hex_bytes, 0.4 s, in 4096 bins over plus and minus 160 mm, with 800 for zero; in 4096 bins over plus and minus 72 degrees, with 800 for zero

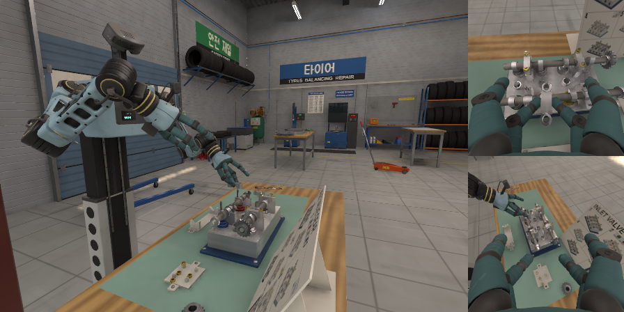R -115 63 624, 57 63 53, 69 0 -73, 112, tips 19 -66 131, 19 66 131, -19 29 131, -19 -29 131. L 8 256 924, 61 71 -35, -49 0 -87, 112, tips 19 66 131, 19 -63 131, -19 -14 134, -19 15 133. Base. Camera 463, 0 17 99, 100 1 0

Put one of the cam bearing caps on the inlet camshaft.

7FB8047FD80080080000C8008008008008008008008008008008008008A9B178A98438097B6000800800800800800800800800800800800800800800800
